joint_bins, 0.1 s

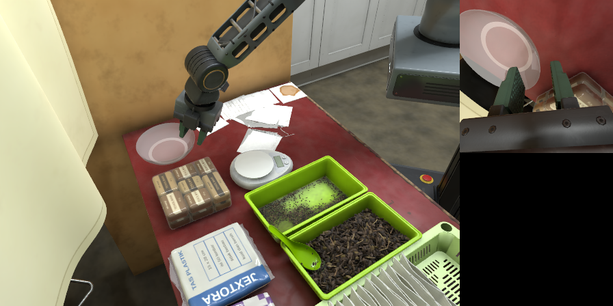R joints -38 74 52 -17 41 -41, 594 377 776, 31 1 -95, -95 -2 -31, 36. Torso joints 502. Camera 246 921 1281, 32 -67 -67, -93 -35 -8

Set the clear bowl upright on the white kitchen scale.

128 131 125 128 128 128 97 128
